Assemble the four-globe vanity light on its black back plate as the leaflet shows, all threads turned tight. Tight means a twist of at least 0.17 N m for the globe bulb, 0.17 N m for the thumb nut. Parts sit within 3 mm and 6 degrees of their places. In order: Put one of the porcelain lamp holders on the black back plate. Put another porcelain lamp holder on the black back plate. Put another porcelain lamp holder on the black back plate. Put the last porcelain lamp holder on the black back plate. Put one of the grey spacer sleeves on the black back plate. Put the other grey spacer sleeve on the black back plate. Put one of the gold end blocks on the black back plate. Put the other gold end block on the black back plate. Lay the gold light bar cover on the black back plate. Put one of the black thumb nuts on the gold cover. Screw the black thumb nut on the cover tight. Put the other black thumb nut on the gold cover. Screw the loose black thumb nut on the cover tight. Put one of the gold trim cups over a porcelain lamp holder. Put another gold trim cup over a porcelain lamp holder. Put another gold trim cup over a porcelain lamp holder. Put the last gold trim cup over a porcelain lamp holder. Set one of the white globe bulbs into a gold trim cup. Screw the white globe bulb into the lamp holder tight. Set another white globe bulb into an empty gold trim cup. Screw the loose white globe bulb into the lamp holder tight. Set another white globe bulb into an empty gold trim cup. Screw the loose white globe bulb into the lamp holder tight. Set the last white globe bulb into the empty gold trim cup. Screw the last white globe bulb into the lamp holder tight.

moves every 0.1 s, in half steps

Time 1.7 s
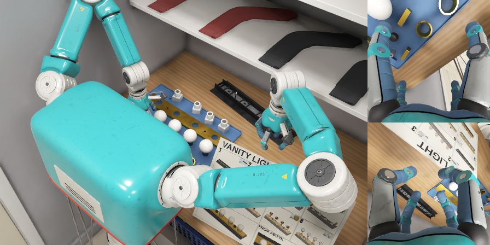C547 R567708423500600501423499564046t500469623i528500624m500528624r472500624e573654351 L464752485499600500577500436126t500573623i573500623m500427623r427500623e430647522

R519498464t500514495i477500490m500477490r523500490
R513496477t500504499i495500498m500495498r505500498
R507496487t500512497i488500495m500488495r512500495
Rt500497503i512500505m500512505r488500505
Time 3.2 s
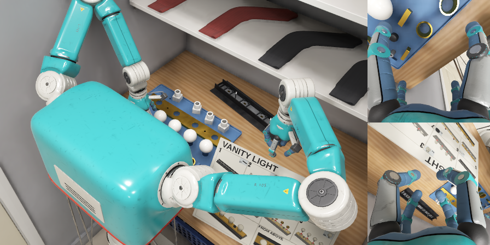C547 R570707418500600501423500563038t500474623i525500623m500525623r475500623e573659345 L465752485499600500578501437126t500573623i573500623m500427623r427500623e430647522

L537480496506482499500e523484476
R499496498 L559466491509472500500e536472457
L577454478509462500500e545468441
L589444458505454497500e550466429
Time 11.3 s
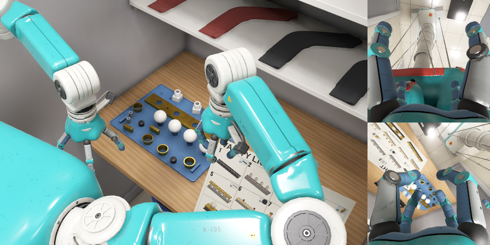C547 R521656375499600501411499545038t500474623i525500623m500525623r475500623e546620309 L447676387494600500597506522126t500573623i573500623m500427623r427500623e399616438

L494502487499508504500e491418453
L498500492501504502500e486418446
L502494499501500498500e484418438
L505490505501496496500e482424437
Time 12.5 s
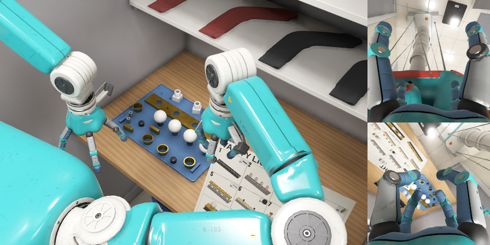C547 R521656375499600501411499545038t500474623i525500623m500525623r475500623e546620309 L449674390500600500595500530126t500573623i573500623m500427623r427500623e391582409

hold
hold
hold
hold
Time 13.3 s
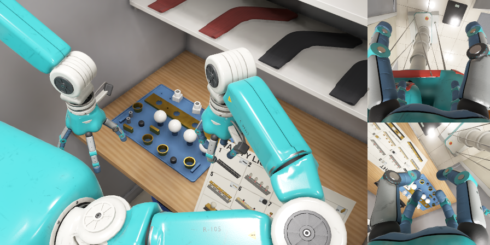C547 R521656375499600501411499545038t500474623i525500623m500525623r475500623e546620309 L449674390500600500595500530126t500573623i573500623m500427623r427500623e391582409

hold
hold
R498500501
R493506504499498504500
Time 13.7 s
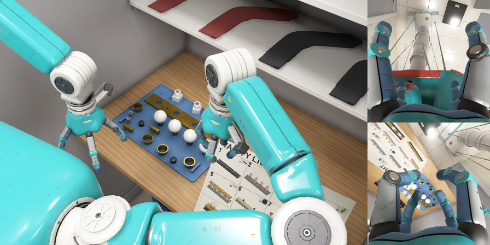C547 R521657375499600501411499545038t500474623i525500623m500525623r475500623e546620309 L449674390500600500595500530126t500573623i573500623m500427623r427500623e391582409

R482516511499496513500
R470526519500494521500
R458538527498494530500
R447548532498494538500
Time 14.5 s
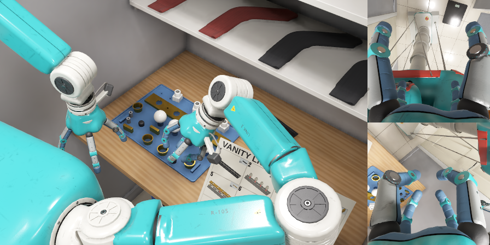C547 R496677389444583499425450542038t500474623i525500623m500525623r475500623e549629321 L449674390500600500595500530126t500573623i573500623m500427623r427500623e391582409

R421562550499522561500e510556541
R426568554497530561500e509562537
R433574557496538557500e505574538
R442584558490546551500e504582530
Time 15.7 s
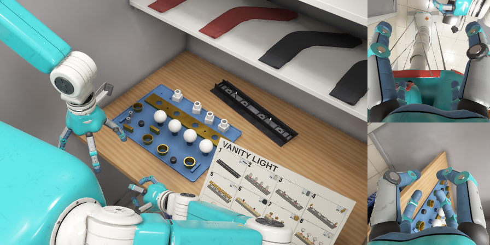C547 R470752406435552555540461583038t500474623i525500623m500525623r475500623e545680333 L449674390500600500595500530126t500573623i573500623m500427623r427500623e391582409

R477626426459528489500
R475608422461522488500
R476590424466516489500e475546486
R478570431470510490500e477538486
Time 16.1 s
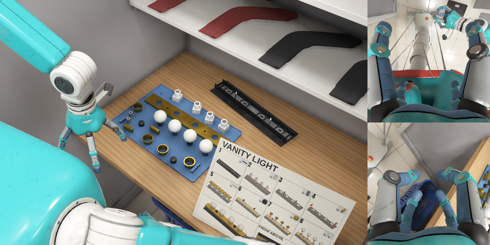C547 R465775389448571547550481584038t500474623i525500623m500525623r475500623e539693330 L449674390500600500595500530126t500573623i573500623m500427623r427500623e391582409

R482550445477506492500e483528490
R487532460484504494500
R494514479
R498502492
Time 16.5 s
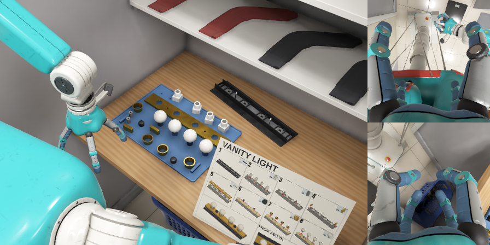C547 R463782382452578541551487585038t500474623i525500623m500525623r475500623e537697328 L449674390500600500595500530126t500573623i573500623m500427623r427500623e391582409

R499498498500500500500
hold
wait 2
R498496507499500498500
R493494519500498494500
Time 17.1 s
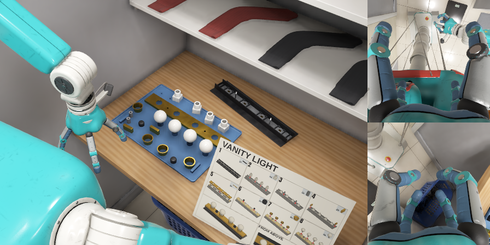C547 R463782382452578541551487585038t500474623i525500623m500525623r475500623e537697328 L449674390500600500595500530126t500573623i573500623m500427623r427500623e391582409

R488490531501496487500e490508530
R482486540499494482500e484510540
R475482545495490476500e478510554
R468476542492486473500e473508564
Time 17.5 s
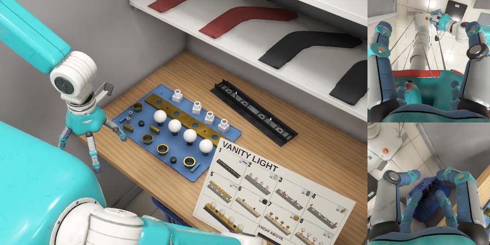C547 R460779390461584537545482588038t500474623i525500623m500525623r475500623e534699337 L449674390500600500595500530126t500573623i573500623m500427623r427500623e391582409

R462468536490480472500e468506571
R460462528487476470500e466502576
R458456514485470469500e460498578
R461450501482464468500e457494575
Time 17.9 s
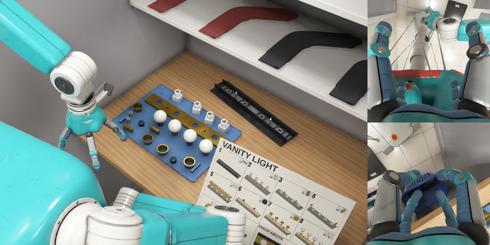C547 R451772396476594523523482596038t500474623i525500623m500525623r475500623e526699354 L449674390500600500595500530126t500573623i573500623m500427623r427500623e391582409

R466448491480462468500e457490568
R471448485482462472500e457488562
R479450483483464476500e461488553
R486458481486470479500e468488542
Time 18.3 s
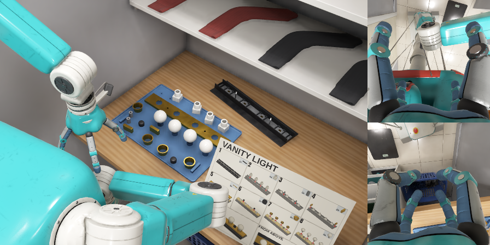C547 R446762393493600505492494600038t500474623i525500623m500525623r475500623e517697367 L449674390500600500595500530126t500573623i573500623m500427623r427500623e391582409

R489468484489476484500e475492530
R493480491493486491500e484496517
R499490496497494497500
hold
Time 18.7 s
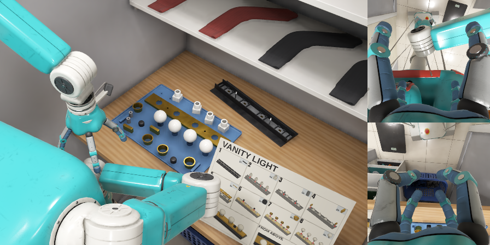C547 R445757390500600499480501598038t500474623i525500623m500525623r475500623e514695371 L449674390500600500595500530126t500573623i573500623m500427623r427500623e391582409

hold
hold
R498496499 L499496498
Re501508504 Le493508498
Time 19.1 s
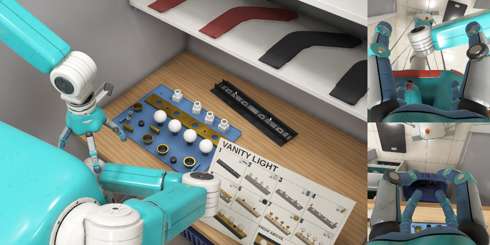C547 R445757390500600499480501598038t500474623i525500623m500525623r475500623e514695371 L449674390500600500595500530126t500573623i573500623m500427623r427500623e391582409

Re502516506 Le489516499
R500498500e504516505 Le490518501
R500498500e501512504 Le492514500
L498498499
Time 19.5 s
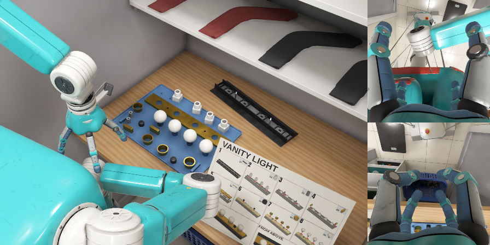C547 R445757390500600499480501598038t500474623i525500623m500525623r475500623e514698373 L449674390500600500595500530126t500573623i573500623m500427623r427500623e389585409

hold
hold
hold
hold
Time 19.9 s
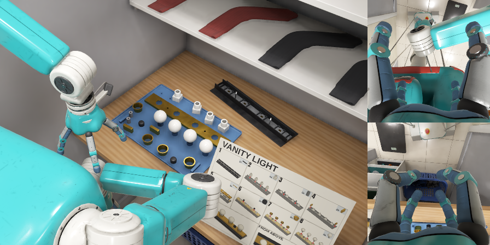C547 R445757390500600500480501598038t500474623i525500623m500525623r475500623e514698373 L449674390500600500595500530126t500573623i573500623m500427623r427500623e388585409

L506496500503498497500
L521488500508492491500e504500493
L541478499515486481500e507500488
L559468496519480472500e508498483
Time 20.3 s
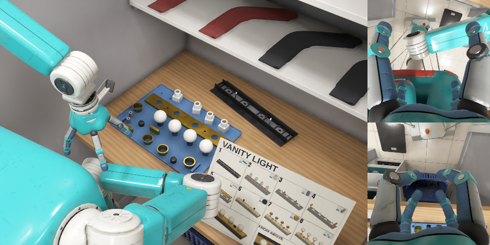C547 R445757390500600499480501598038t500474623i525500623m500525623r475500623e514698373 L454672391507600506593491535126t500573623i573500623m500427623r427500623e389585408

L566460490517478466500e508498479
L565458486513480465500e507496479
L548464486509486473500e506498484
L527478492504492484500e504498491
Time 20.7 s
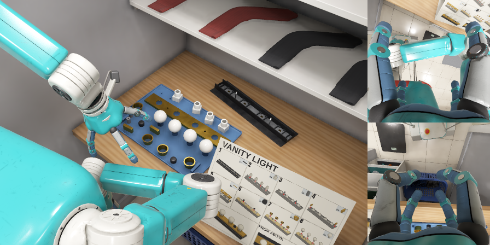C547 R445757390500600500480501598038t500474623i525500623m500525623r475500623e514698373 L468664389528594519582466545126t500573623i573500623m500427623r427500623e391585403

L509490495500496494500e501500496
hold
hold
hold
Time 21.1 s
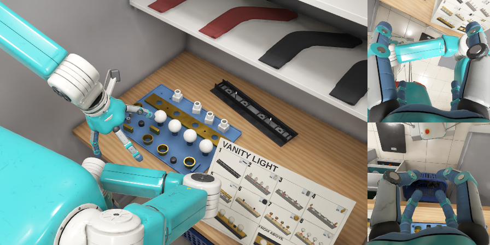C547 R445757390500600499480501598038t500474623i525500623m500525623r475500623e514698373 L469663388530593519581464547126t500573623i573500623m500427623r427500623e391585403

B501500502
B508500510
B520500524
L503500510500500500500 B532501540
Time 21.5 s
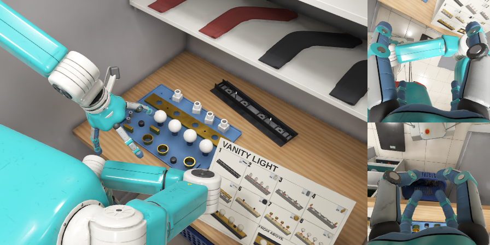C547 R445757394500600500477500597038t500474623i525500623m500525623r475500623e515698380 L469662392530593521579464549126t500573623i573500623m500427623r427500623e391585406

B543501553
B551502564
B556503572
B559505573
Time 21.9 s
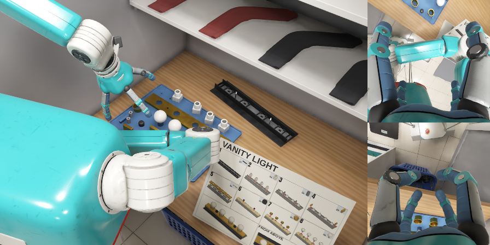C547 R445757420500600500460500592038t500474623i525500623m500525623r475500623e516698418 L469663423526593526569464562126t500573623i573500623m500427623r427500623e389585422

B559506569
L496498502 B556507561
B549508546
B540510526
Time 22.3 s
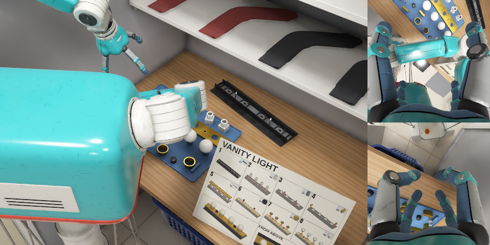C547 R438757450500600499440501580038t500474623i525500623m500525623r475500623e508698463 L461663459519593530553464577126t500573623i573500623m500427623r427500623e384585438

L500496490 B530511510
L502496490 B517513495
hold
hold
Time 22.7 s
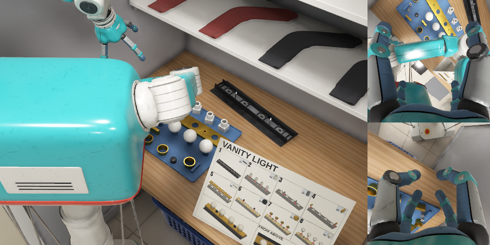C547 R437757458501600499437501578038t500474623i525500623m500525623r475500623e507698473 L459663468518593531551464578126t500573623i573500623m500427623r427500623e383585444

hold
hold
hold
hold
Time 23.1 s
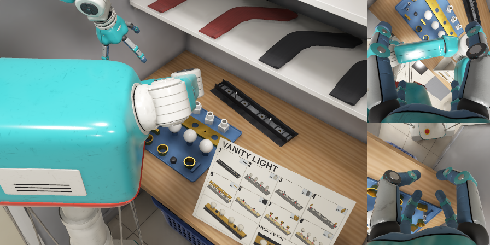C547 R437757458501600500438501578038t500474623i525500623m500525623r475500623e507698473 L460663467518593531551464578126t500573623i573500623m500427623r427500623e383585445

hold
hold
hold
hold
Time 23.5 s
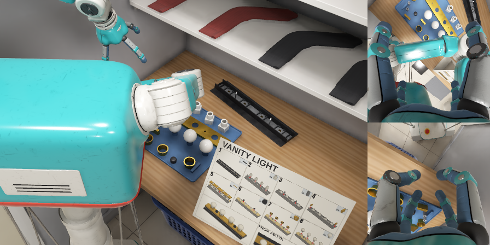C547 R437757457500600500438500578038t500474623i525500623m500525623r475500623e507698473 L460663467518593531551464578126t500573623i573500623m500427623r427500623e383585445

B500500503
B501500511
B502500526
B503500541
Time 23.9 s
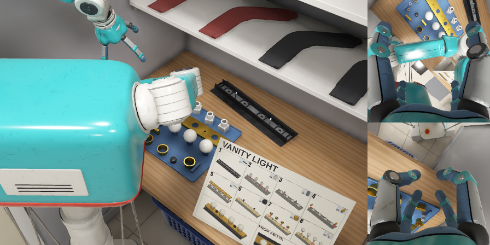C547 R436757458500600500436500576038t500474623i525500623m500525623r475500623e505698476 L458663468517593532549464579126t500573623i573500623m500427623r427500623e382585444

B504501553
R498498501 B505502561
L498498501 B505503566
B505505568
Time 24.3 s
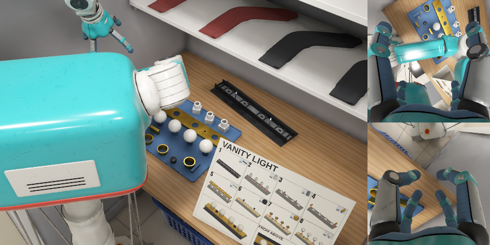C547 R426757461501600500423500564038t500474623i525500623m500525623r475500623e491698491 L446663475511593534534464587126t500573623i573500623m500427623r427500623e376585438

B505508569
B505510566
B504512560
B503513552
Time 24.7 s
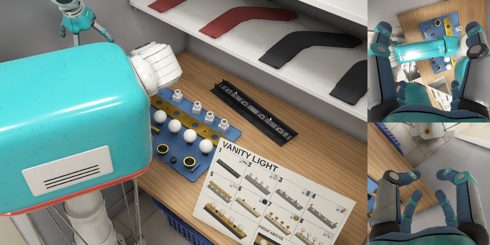C547 R414757464501600500411501545038t500474623i525500623m500525623r475500623e472698507 L431663482504593536514464592126t500573623i573500623m500427623r427500623e371585430

B502515545
B501517536
B500519524
B498520512
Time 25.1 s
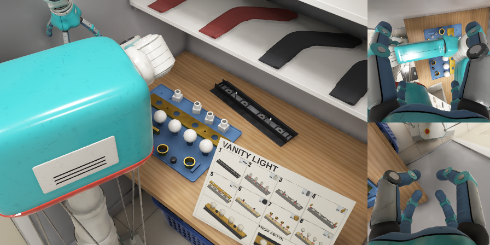C547 R408757465501600500406501535038t500474623i525500623m500525623r475500623e460698514 L422663484500593536503464593126t500573623i573500623m500427623r427500623e369585426

hold
hold
hold
L500498500
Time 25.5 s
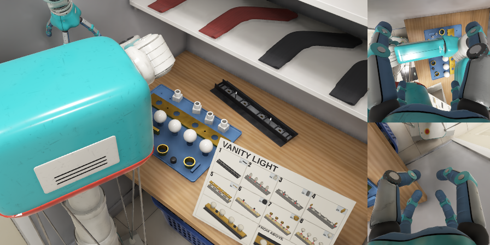C547 R408757464501600500406500535038t500474623i525500623m500525623r475500623e460698514 L423663484499593536503464593126t500573623i573500623m500427623r427500623e369585426

hold
hold
hold
hold
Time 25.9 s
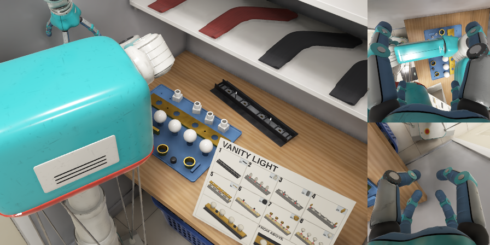C547 R408757465501600500406501535038t500474623i525500623m500525623r475500623e460698514 L423663484499593536503464593126t500573623i573500623m500427623r427500623e369585426

hold
B500500500
hold
R497496500499502501500
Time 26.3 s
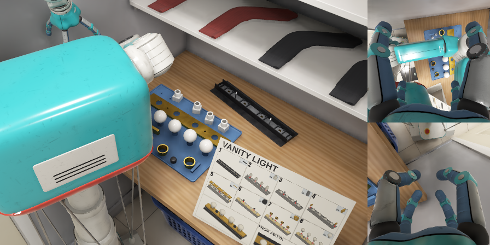C547 R407757466501600500406501535038t500474623i525500623m500525623r475500623e460698515 L422663485500593536503464593126t500573623i573500623m500427623r427500623e368585427

R496492499495504503500e517514496
R496490499492504506500e529524491
R493488507491506508500e538530488
R491488519488510508500e545534486
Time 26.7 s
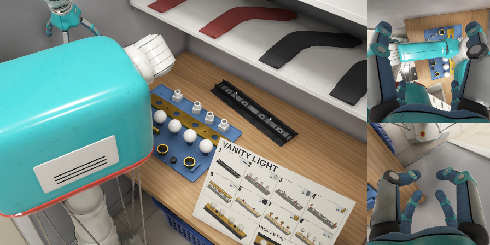C547 R406755465496600494408499538038t500474623i525500623m500525623r475500623e465703513 L423663484499593536503464593126t500573623i573500623m500427623r427500623e369584426

R496488526486514509500e554538481
R503488535488516511500e565542475
R514492545489518509500e573542469
R524496557492520509500e580540465
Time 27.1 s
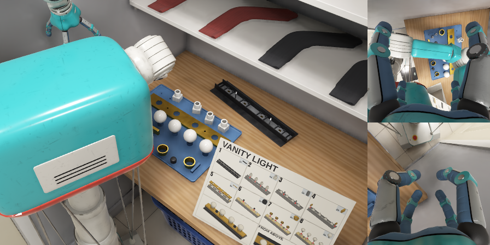C547 R406753472488598485413497549038t500474623i525500623m500525623r475500623e479711508 L422663484499593536503464593126t500573623i573500623m500427623r427500623e369585426

R536502570493522507500e586536459
R554508578495524506500e591532453
R572514581499524501500e593528447
R594516581501524499500e595520443
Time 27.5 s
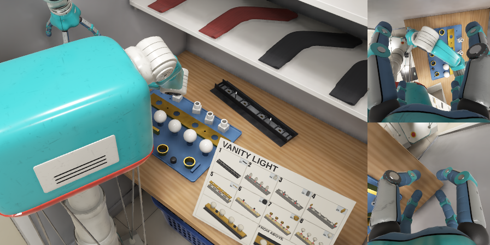C547 R417755489481597484423496563038t500474623i525500623m500525623r475500623e498718497 L422663484499593536503464593126t500573623i573500623m500427623r427500623e369585426

R606516576504524496500e592510443
R619518572507522493500e589502440
R625516564508520488500e582496442
R629510554509518487500e575490444
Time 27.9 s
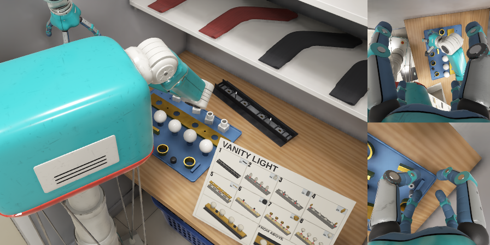C547 R442759505483598490434496575038t500474623i525500623m500525623r475500623e518719485 L422663484499593536503464593126t500573623i573500623m500427623r427500623e369585426

R628504543508514485500e569486447
R621500533508512485500e560482451
R609496525508510485500e552480458
R594494518505508486500e542482465
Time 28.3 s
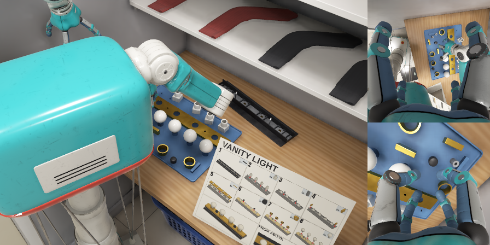C547 R468760514493600497441498581038t500474623i525500623m500525623r475500623e532715474 L423663484499593536503464593126t500573623i573500623m500427623r427500623e369585426

R576494512504506487500e530484473
R554494508504504490500e523488480
R533494505e514492488
R514496502501502499500
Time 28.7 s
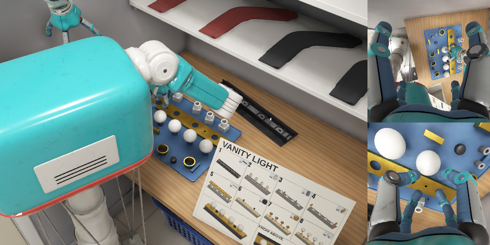C547 R481759516499600500444500583038t500474623i525500623m500525623r475500623e537712469 L422663484499593536503464593126t500573623i573500623m500427623r427500623e369585426

hold
hold
hold
E490498
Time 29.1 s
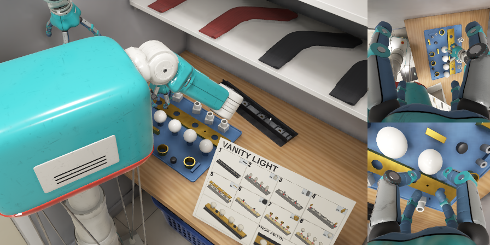C547 R481759516500600500445500583038t500474623i525500623m500525623r475500623e537712469 L422663484499593536503464593126t500573623i573500623m500427623r427500623e369585426

E468495
E437490
E405485
E378481
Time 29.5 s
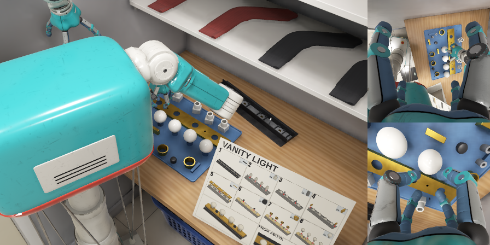C547 R481759516500600500445500583038t500474623i525500623m500525623r475500623e537712469 L422663484499593536503464593126t500573623i573500623m500427623r427500623e369585426

E359478
E352477
E356478
E370480
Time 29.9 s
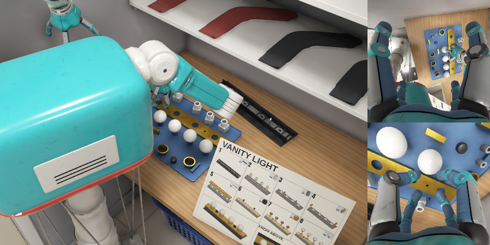C547 R481759516500600500445500583038t500474623i525500623m500525623r475500623e537712469 L422663484499593536503464593126t500573623i573500623m500427623r427500623e369585426

E395484
E428489
hold
hold
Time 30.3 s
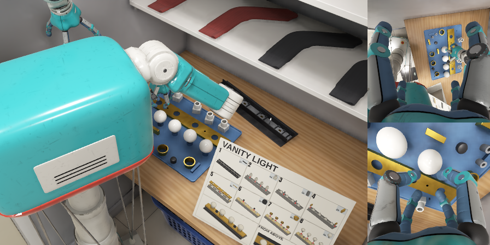C547 R481759516500600500445500583038t500474623i525500623m500525623r475500623e537712469 L422663484499593536503464593126t500573623i573500623m500427623r427500623e369585426

hold
hold
hold
hold
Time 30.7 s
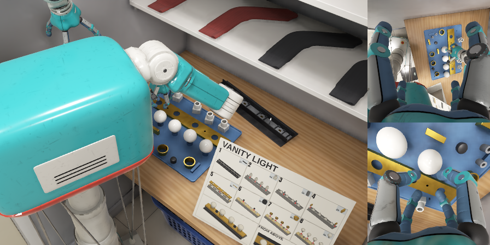C547 R481759516500600500445500583038t500474623i525500623m500525623r475500623e537712469 L422663484499593536503464593126t500573623i573500623m500427623r427500623e369585426

hold
R502496499
Re502504503 Le499506498
Re501512506 L500496500e496512497
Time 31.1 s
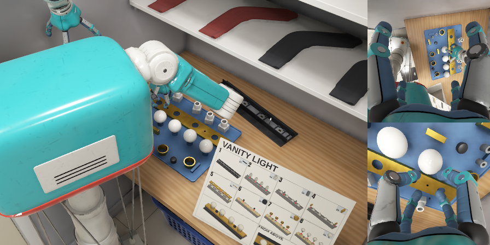C547 R481759516500600500445500583038t500474623i525500623m500525623r475500623e537712469 L422663484499593536503464593126t500573623i573500623m500427623r427500623e369585426

R500496500e499518507 Le494518494
Re500522509 Le494522494
R497496499e502526512 L501496497e493526492
Re502528512 Le493530492
